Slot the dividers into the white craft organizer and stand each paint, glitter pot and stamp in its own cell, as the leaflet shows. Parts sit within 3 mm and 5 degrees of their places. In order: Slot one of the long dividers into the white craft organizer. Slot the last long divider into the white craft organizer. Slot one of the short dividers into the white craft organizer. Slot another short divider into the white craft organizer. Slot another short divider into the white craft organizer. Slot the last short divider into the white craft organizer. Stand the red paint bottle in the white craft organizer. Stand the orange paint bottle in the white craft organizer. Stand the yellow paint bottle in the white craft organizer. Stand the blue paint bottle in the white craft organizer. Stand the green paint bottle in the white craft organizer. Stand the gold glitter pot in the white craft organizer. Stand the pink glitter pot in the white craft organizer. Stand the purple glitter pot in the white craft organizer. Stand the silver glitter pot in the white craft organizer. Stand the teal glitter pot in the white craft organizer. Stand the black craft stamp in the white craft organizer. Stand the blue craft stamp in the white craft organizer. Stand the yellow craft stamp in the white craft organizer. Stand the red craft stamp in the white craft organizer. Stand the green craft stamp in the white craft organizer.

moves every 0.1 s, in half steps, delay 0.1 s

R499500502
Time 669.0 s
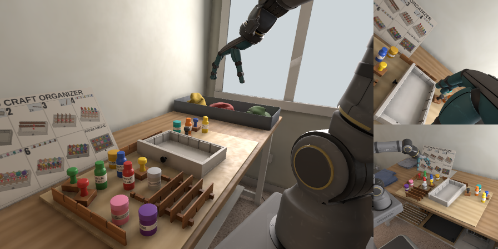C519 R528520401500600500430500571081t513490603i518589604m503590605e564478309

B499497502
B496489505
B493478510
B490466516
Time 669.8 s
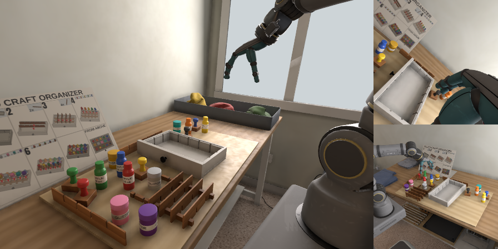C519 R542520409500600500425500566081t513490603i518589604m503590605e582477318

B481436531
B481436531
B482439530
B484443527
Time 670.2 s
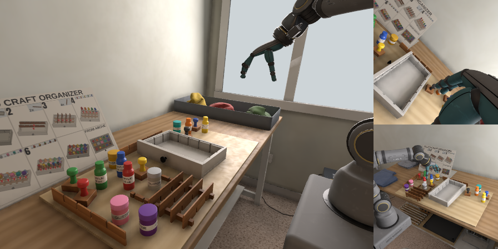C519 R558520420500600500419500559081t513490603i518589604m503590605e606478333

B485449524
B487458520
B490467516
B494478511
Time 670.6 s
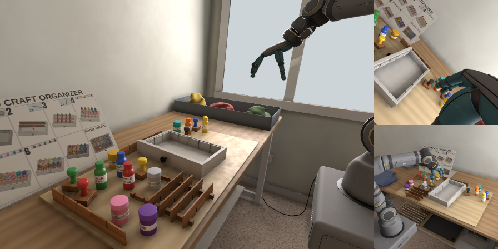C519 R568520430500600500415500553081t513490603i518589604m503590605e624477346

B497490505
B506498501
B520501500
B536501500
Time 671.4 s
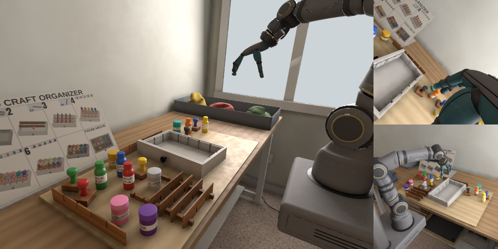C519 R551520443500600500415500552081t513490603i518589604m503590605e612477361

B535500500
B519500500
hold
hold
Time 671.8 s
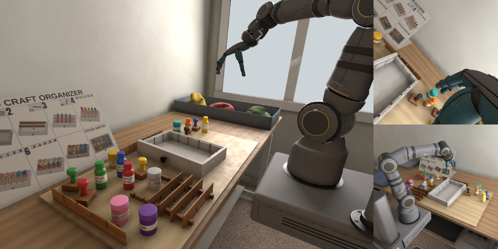C519 R540521450500600500415500552081t513490603i518589604m503590605e599478368

hold
hold
hold
hold
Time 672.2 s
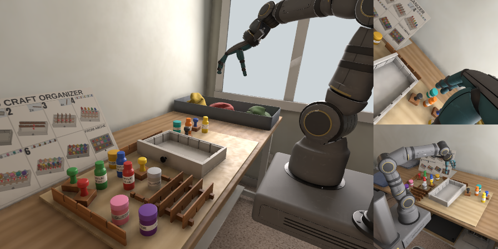C519 R541520449500600500415500552081t513490603i518589604m503590605e599478368

R471518503500498500500t500503501i500497501m500497500
R443538505498494499500t500509501i500491501m500491500
R411560504498490499500t500512501i500489501m500488500
R392572503498488499500t500512500i500488500m500488500
R382578500500488500500t500511500i500490500m500488500
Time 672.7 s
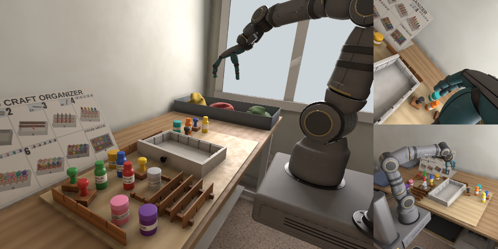C519 R534525450500600500413501550071t513498605i518580606m503582605e597477372

R378580498500490500500t500511500i500489500m500488500
R377580497502492501500t500513500i500489500m500488500
R374580498502492501500t500512500i500489500m500488500
R372578497501492503500t500510500i500488500m500488500
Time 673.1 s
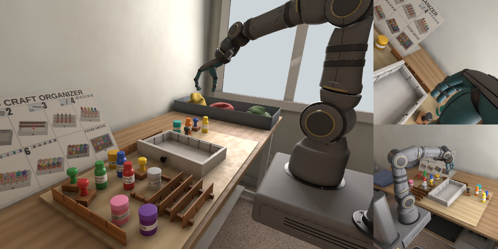C519 R515537450501600499411502545043t513511605i518567606m503567605e588476381

R371578498t500510500i500494500m500495500
R370576500t500503500i500494500m500495500
R371576503t500504500m500497500
R370574505t501506498i500493498m500497499
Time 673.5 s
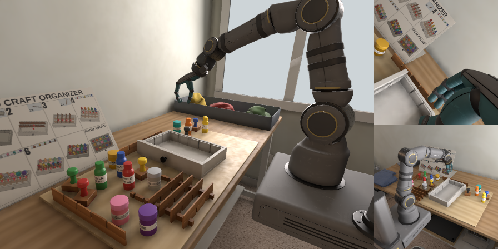C519 R495550449501600499409501542022t513523605i518557606m503557605e576479392

R370576505t500502500i500499500m500498500
R372576506502502501500
R372578506502504501500
R376580506502506501500
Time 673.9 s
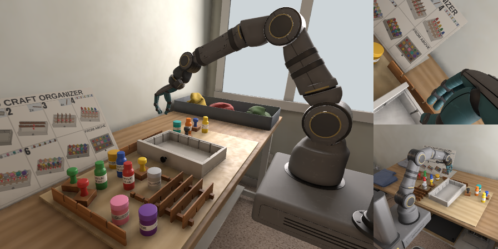C519 R475562450501600499409501542016t513525604i518553605m504554605e560488400

R379584505501508503500
R386590504501510503500
R396592503501514503500
R417584498501514503500
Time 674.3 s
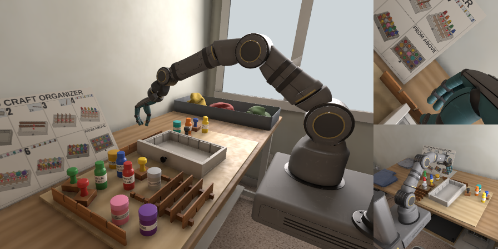C519 R455575451501600499411502545017t513525605i518554606m504553605e544504404

R441568495504512502500
R468544496504508502500
hold
hold
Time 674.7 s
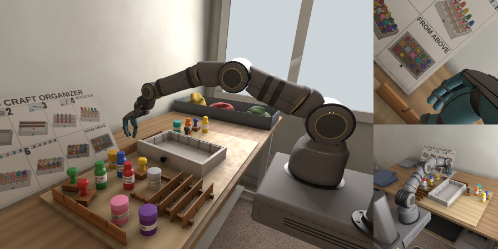C519 R444587450501600500414501551017t513525605i518554606m504553605e534519403

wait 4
R501498503
hold
R501498503
hold
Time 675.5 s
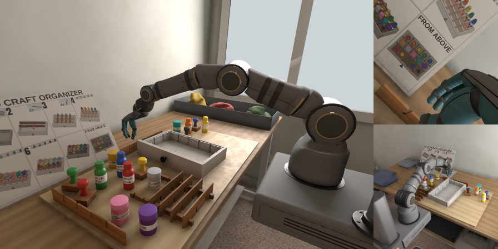C519 R444588451500600500414500552017t513525605i518554606m504553605e534520403

hold
R502522501
R502546501
R502560501
R502558501
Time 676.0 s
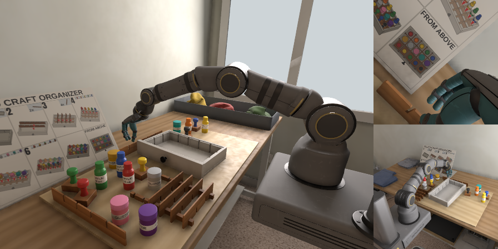C519 R444592451500600500414500552017t513525605i518554606m504553605e534521403

R500538500
R500520500
hold
hold
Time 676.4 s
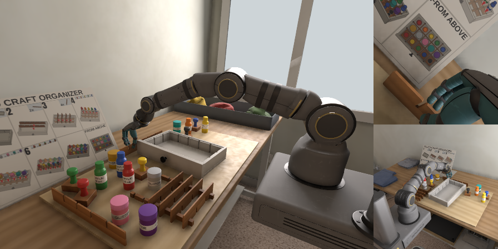C519 R444598451500600500414500552017t513525605i518554606m504553605e533525404

hold
Rt500507500i500495500m500495500
Rt501511499i500493499m500494500
Rt501511499i500492499m500494500
Ri500492498m500496500
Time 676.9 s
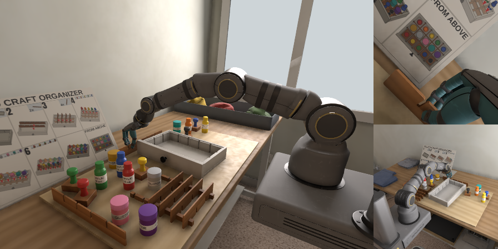C519 R444598451500600500414500552005t513532604i518549605m504549606e532525404

Rt500505498i500492497
Rt500507498i499489496m500496499
Rt500508497i499490496m500495498
Rt500511495i499490495m500495497
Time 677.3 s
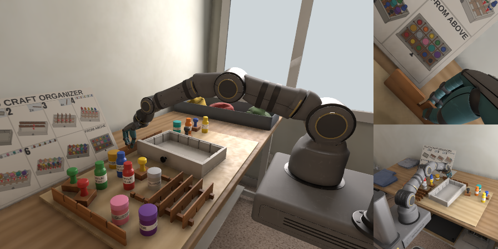C519 R444598451500600500414500552000t513532605i518545605m503546606e532525404

Rt500513495i499490495
Rt501516493i499490495m500497497
Rt501519492m500498498
hold
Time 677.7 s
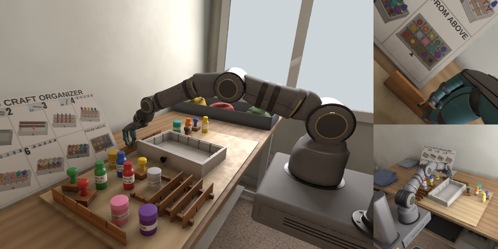C519 R444598451500600500414500552000t513533604i518543604m503545604e532525404

hold
R502466501
R502430501
R509398500500494500500
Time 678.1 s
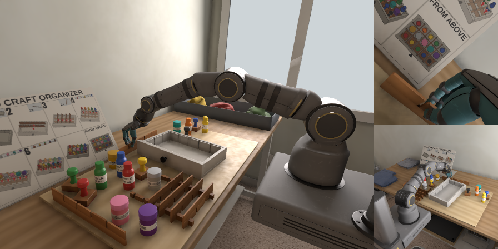C519 R444596451500600500414500552000t512533604i519544604m503547605e533525404

R518388501500486500500
R537404499500474500500
R556428498501464498500
R572454493501456498500
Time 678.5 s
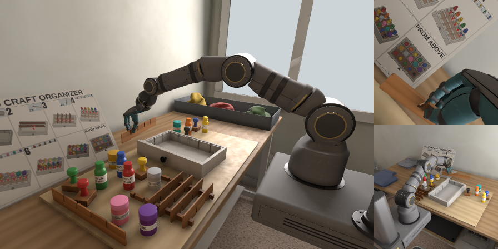C519 R447580451500600500410500544000t512533604i519544604m503547605e537515404

R581470494501452498500
R586482492503450499500
R588492493503448499500
R588496493502448501500
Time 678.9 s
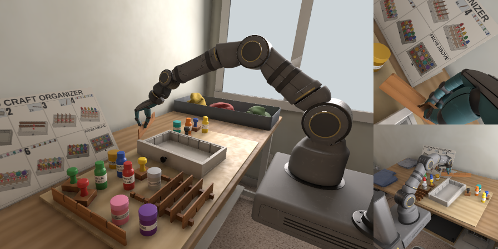C519 R460575450501600502402500520000t512533604i519544604m503547605e548503409

R588500493500448500500
R588504493500448500500
R588508493500448500500
R588510493502450501500
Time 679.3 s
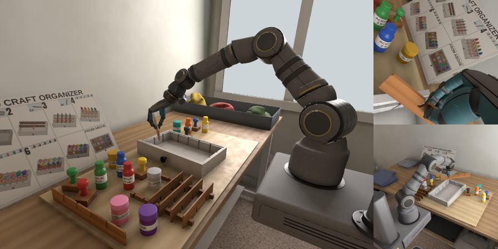C519 R473576448500600503400500492000t512533604i519544604m503547605e560498416

R588510493502450501500
R588510493500450500500
R588510493500448500500
R587512495500448500500
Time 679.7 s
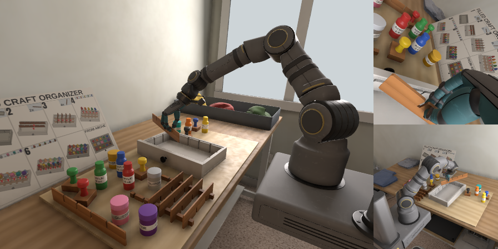C519 R487577447499600504406500465000t512533604i519544604m503547605e570496420

R589512496500450500500
R589512496500450500500
R590512494500450500500
R587512495502450501500
